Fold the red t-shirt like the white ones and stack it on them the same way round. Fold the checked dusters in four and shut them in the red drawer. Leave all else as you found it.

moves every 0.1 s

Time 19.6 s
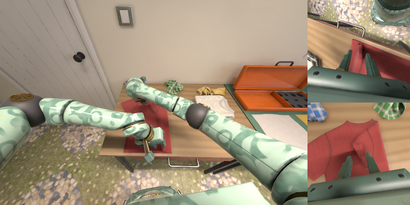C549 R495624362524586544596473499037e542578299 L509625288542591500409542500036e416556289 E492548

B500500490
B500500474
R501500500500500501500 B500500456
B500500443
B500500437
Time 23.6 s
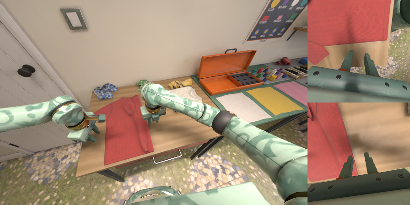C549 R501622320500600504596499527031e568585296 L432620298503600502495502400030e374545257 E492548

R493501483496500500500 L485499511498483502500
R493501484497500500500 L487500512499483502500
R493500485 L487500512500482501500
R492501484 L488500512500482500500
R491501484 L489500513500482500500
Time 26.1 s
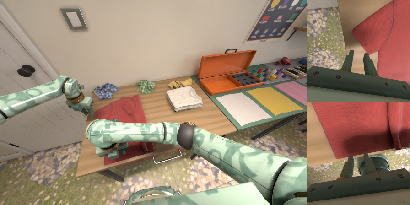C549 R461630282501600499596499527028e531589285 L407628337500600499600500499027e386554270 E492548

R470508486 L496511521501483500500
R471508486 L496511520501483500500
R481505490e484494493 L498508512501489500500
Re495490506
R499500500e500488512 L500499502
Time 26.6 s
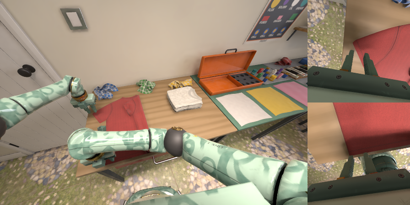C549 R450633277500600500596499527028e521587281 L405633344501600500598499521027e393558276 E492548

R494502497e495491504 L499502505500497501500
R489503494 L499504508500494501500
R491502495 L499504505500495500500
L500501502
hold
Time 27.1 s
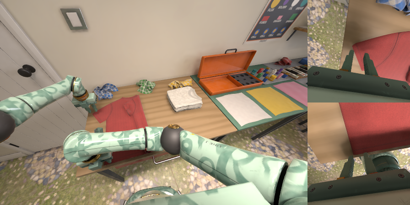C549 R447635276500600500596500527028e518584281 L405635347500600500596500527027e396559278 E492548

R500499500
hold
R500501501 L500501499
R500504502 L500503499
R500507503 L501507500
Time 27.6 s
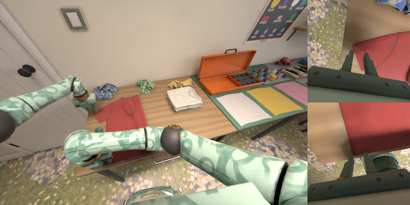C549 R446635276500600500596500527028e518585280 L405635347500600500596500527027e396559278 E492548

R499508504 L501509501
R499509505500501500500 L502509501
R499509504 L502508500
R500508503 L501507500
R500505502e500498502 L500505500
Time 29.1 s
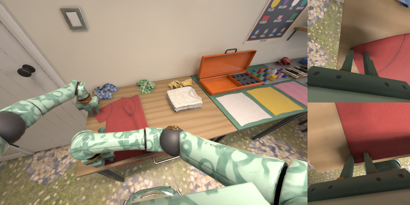C549 R446642279500600500596500526028e518585280 L406642347500600500596500527027e399563279 E492548

R501503499500500500497 L500503500
R501502500 L500503500
R500503500 L500503499500500501497
L500503499
R501502500
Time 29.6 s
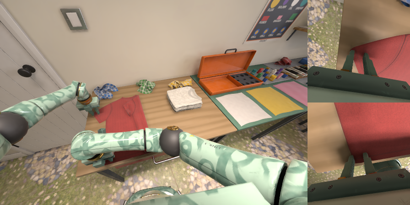C549 R446642279500600500596500526025e517585280 L406643348499600500596501527025e400563279 E492548

hold
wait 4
R501503500500500500495 L501503500500500500496
R502503500
R502502501499500500495 L502503500500500500494
R503502501 L503503500
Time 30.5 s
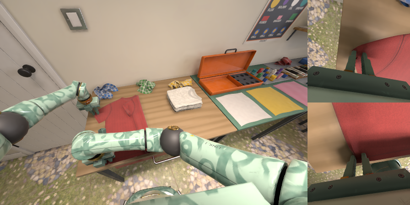C549 R446642279500600500596500527016e518585280 L406643348499600500596501527015e400563280 E492548

R503503501500500500495 L503503500500500499496
R503503501 L503502500
R503503501500500500497 L503502500500500500497
R504502501 L503503500
R504502501500500500497 L503503500500500500497
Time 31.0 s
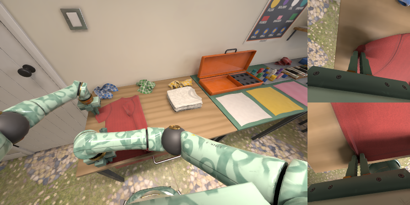C549 R447642279500600500596500527008e519586281 L407643348499600500596501527008e401563280 E492548

R503503501 L503503500
R503503501 L503503500
R504503501 L503503500
L503503500
R502502501
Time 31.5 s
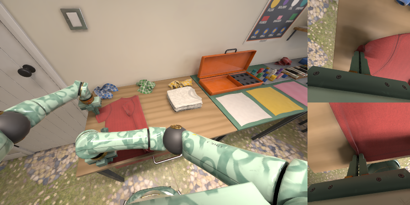C549 R448642280499600500596501527004e521586281 L408643348499600500596500527002e401563280 E492548

hold
R502503501 L501502500
hold
hold
L501503500
R501503500
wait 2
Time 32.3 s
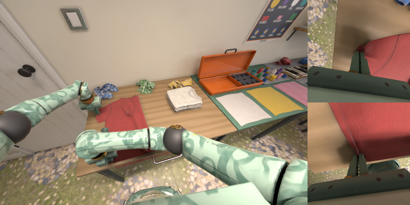C549 R448642280500600500596500527004e521586281 L408643348499600500596500527002e401563280 E492548

R501501500 L502498500
R502500501499500501500 L503492500501501500500
R503498501499500503500 L504485501
R503495500499500504500 L506478501502500500500
R503494500499501504500 L509476501503500500500
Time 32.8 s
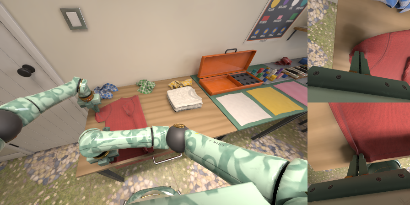C549 R449641280495600499596505527004e523587283 L411636349499600503596500526002e398560279 E492548

R503493500499500505500 L510477502503500501500
R504494501498500505500 L511479502502500502500
R504494501498500506500 L513480503502500502500
R504494501498500506500 L514482504503500503500
R505494500498500506500 L516483504503500503500
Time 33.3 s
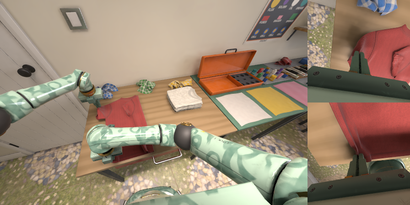C549 R451637280485599496595515526004e530589285 L417626350495600508596503526002e396555279 E492548

R506495501498500506500 L518484504503500503500
R506496501498500506500 L519485505503500503500
R506496501498500507500 L520487505503501503500
R505496501498500508500 L521490505503501504500
R506497501497500508500 L521491506503500505500
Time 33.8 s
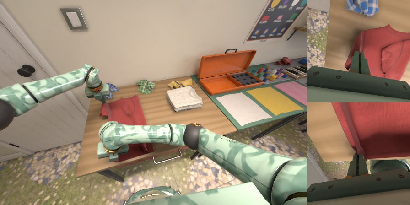C549 R454635281473596493593528525004e539592287 L427619353489598514596507526002e399551282 E492548

R507497501497500508500 L522492506503500506500
R507497502498500508500 L522493506503501506500
R507498501498500507500 L521494505503501505500
R506498501498500506500 L518496504502500504500
R504499501499500505500 L513498503502500503500
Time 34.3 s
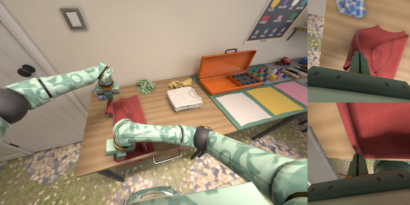C549 R458634282461591489588541524004e549596286 L437616356480596518595515526002e407549287 E492548

L507499502
hold
hold
hold
hold
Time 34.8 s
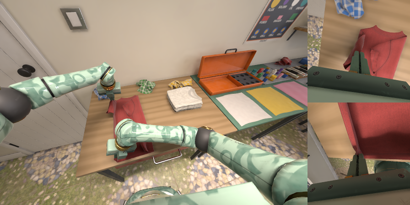C549 R458634282460591489588542524004e551597285 L438616356480596519595515526002e408549288 E492548

hold
hold
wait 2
R502499500499500501500 L504500501500500502500
R503499500499500503500 L509500502501500504500
R505499500498500505500 L516501504502501506500
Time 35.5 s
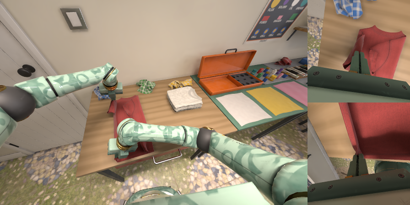C549 R459634282457590488586544524004e552597285 L441616357476595520595518526002e410549289 E492548

R506499500498500506500 L519503505502501507500
R507500501498500506500 L521505505502501508500
R507499502498500507500 L521506505503501508500
R506500501498500507500 L521507505503501508500
R506500501498500507500 L520508505503501508500e532500507
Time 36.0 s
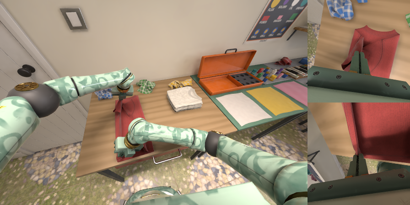C549 R462634283447583485581555522003e561600282 L451620360464590525592530525002e424550293 E492548

R505500500498500506500 L519509505503502508500e533500506
R505501501499500505500 L518510505503502508500e533503504
R504502501499500504500 L517513504503502508500e534507503
R504503501499500504500 L516514504503502508500
R504503500499500505500 L515515504503502509500
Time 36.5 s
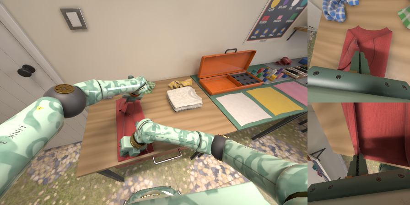C549 R464635284440578483575562521003e567602279 L460626363452582531587542524002e441552294 E492548

R504503500499500505500 L514517503503503509500
R504503500498500504500 L512518503503503510500
R503503501498500504500 L510518502503503510500
R503503500499500503500 L508515501503503509500
R502502500500500502500 L505510501503503507500
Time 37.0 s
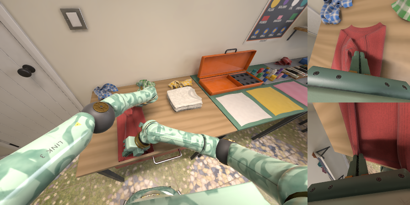C549 R466637284435574482571568519003e571604276 L465635364441572537581555522002e461564289 E492548

R500501500500500501500 L502505500
hold
hold
L500500500
hold
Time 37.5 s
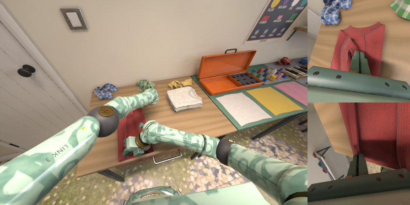C549 R466637284434573482571568519003e571604276 L466636364440570538580556522002e464566287 E492548

hold
hold
R502500500 L501499500
R503501500 L502500500
R504501500 L503500500
R503501500 L502500500
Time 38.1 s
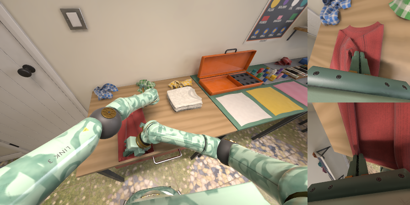C549 R467638284434573482571568519003e572604276 L467636364440570539580556522002e466567286 E492548

R502500500 L501500500
hold
hold
R500500500
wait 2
R500499499500500500505 L500499500500500500506
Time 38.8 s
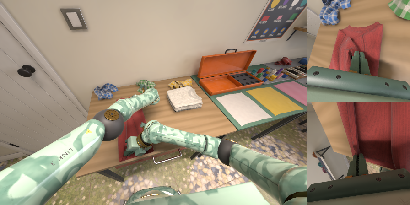C549 R467638285434573482571568519003e573604276 L467636364440570538580556522002e468568285 E492548

hold
hold
R500500500
R500500500500500500507 L500499500500500500507
hold
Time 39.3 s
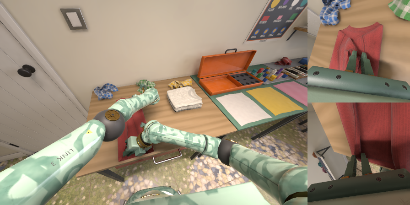C549 R467638285434573482571568519014e573604276 L467636365440570538580556522013e468568285 E492548

R500500500500500500506 L500500499500500500507
L500500499
hold
R500499499
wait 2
R503497501501500500503 L503495500500500498503
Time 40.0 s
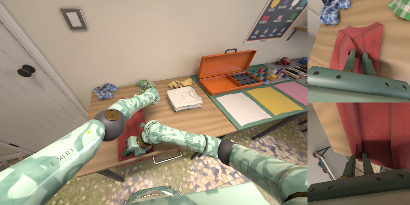C549 R467638285434573482571568519020e573604276 L467636364440570538580556522020e468568285 E492548

R507494502501500498507 L506490498501500496506
R511490503502500496500 L507484494501499493500
R514487504502499494500 L506480490501499490500
R514485505503499492500 L503478488500499488500
R512484505503500490500 L500479486499498488500
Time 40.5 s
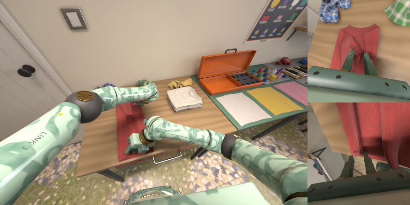C549 R473632287440579484576562522027e575600280 L469628361450577539586545523026e450555293 E492548

R512484505503500490500 L496480485499498488500
R512485504502500490503 L493481485499498487504
R513486505503500489500 L490483485499498486500
R515487506503500488504 L487486485498498486500
R518488508503500489500 L483489486498498488500
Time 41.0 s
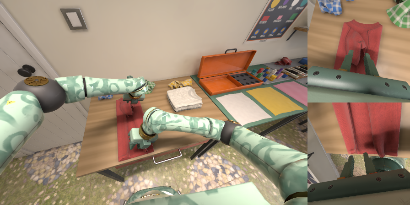C549 R480625289456589489586545524027e574591290 L465620354467587536594524526030e428546294 E492548

R521490510502499490505 L480492488497499491500
R522492512502499491500 L479494489497500493500
R521493514502500492500e507486509 L478495489497500495503
R521493514502500493500 L477496489497499495500
R521494515502500493500 L477496490497499495500
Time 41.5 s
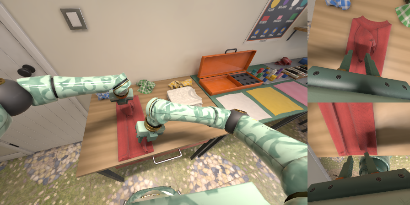C549 R491620296470595492592531526032e578582296 L454616348478592532596513526033e410544289 E492548

R520495516502500493500 L477497490498499495500
R520496517502500493503 L476497490498500496500
R520496516502500494500 L476498491498500496500
R521497517501500494500 L476498492498500496503
R520498517501500494500 L476499492498499496500
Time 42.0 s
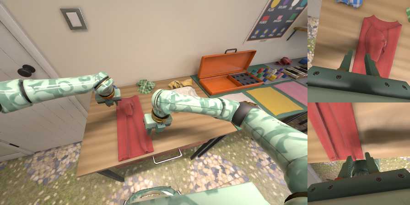C549 R502618304481598495594520527035e583575299 L442615343486595528596507526033e397544282 E492548

R520498517502500494500 L476499492498499496500
R519498517502500495500 L476499493498500496500
R519499517502500495500e508495500 L476499494498500496500
R515499514501500496500 L481499495
R511499510501500497500 L486499496499500498500
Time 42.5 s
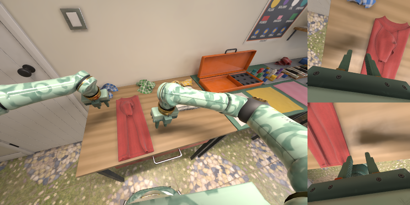C549 R511618313490599497596511527035e587571300 L430615340492596525596501527036e387544274 E492548

R506499505 L493499498
R503500501 L497500499
hold
hold
hold
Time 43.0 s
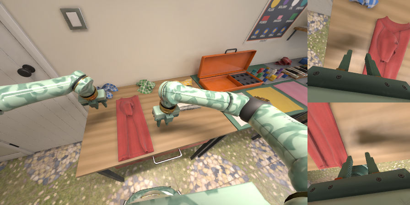C549 R513618314491600498596509527035e588570300 L428615340493597525596500527036e386544272 E492548

B500501511
B500504528
B500506542
B499506546
B499504538
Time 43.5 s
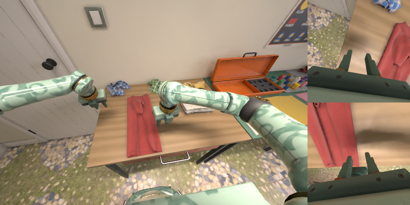C549 R513618314491600498596509527035e590570298 L428615340493597525596500527036e388544274 E492548

B500502520
hold
hold
hold
hold
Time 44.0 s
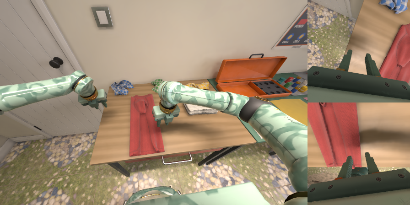C549 R513618314491600498596509527035e588570300 L428615340493597525596500527036e386544272 E492548

R501500499500498500500 L503499497500503500500
R503500498501495500500 L506500494499507500500
R504500496501491500500 L509500491498512501500
R504500495501489500500 L511500488498515501500
R504500495501488500500 L513501487498517501500
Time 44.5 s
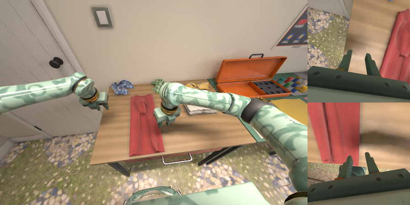C549 R514618313491600498591509539035e589571299 L432615336497597523600501508036e385544272 E492548

R504500495501487500500 L513502486497517501500
R504501495501487500500 L513502486497517501500
R504502494501488500500 L514502485497517501497
R503502494501488500500 L514502484498517501500
R503501494501488499500 L514503484498517501500
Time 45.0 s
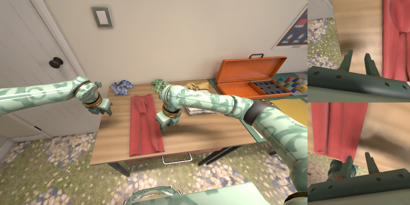C549 R516619310492600498580508559035e591572298 L439616328501598519597503477033e385543272 E492548

R503501494501488499500 L514503485497517501500
R502502494501488500497 L515503484497517501500
R502503494501488500500 L515503483497517501500
R502503494501488500500e502507495 L515504483498517501500
R502503494501487500500e502507495 L515504483498517501500
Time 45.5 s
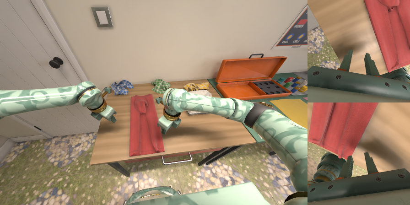C549 R517620307493600498565506576032e592574296 L447619320505599514585503448033e386543273 E492548

R502502494501487500500e502506496 L515504483497516501500
R502502494502487500500 L516504483497517501500
R502503494502487500500 L516504483498517501500
R501503493501485500500 L516504481498517500500
R499504492501484500500 L516505480498517500497
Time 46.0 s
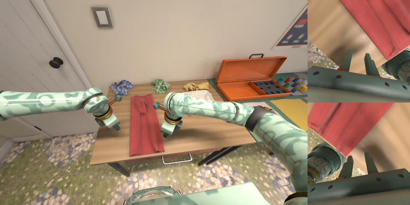C549 R518622304493600499543504590032e593576294 L455621310507599508566502425033e389543275 E492548

R497504491501483500500 L517506480499517501500
R497505491501483500500 L517506480499517501500
R496506491501483500500 L517507479499517501500
R495507491501483500500 L517508479499517500500
R494508491501483500500 L518509480498517500500
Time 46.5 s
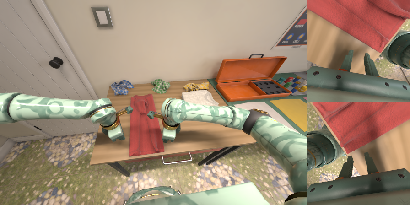C549 R516625300493600499514502599032e591580293 L463625300507600504539501408030e393544279 E492548

R493510492501484501500 L519511480498517501500
R492514492501484501500e493516492 L520516480499516501500
R491517492502485500500 L520519482500515500500
R492518493501489500500 L517518486500511500500
R494516495501493500500 L512515491500507500500e514507507
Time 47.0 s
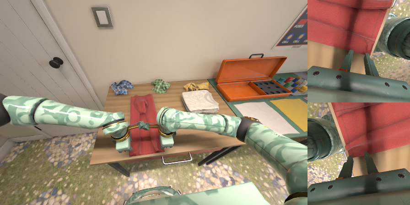C549 R512633296493600499489500599032e587587290 L473633291507600501515500401030e402549284 E492548

R497509497 L507509495
hold
R500500500500500500500 L500500500
hold
R500499500 L500500500
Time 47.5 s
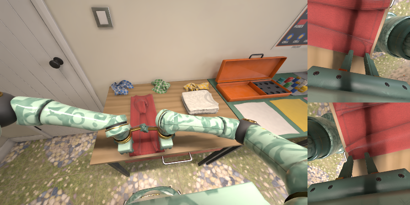C549 R511635296493600499487500599032e586588289 L474635291507600501513500401030e404550285 E492548

R500500499 L500500499
R500504499 L500504498500501501500
R500509500500500499500 L500509497500501502500
R499511500500500498500 L500512496500500502500
R499510500500500498500 L499511496500500502500
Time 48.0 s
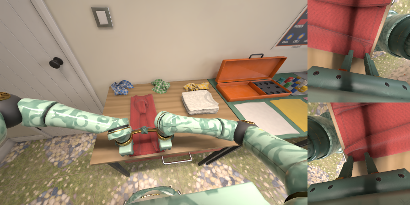C549 R511639296495600499487500599032e585590288 L474639289505600501513500401030e405552286 E492548

R500506499 L499506498
R500502499 L500502499500500501500
hold
hold
hold
R500500500 L500500499
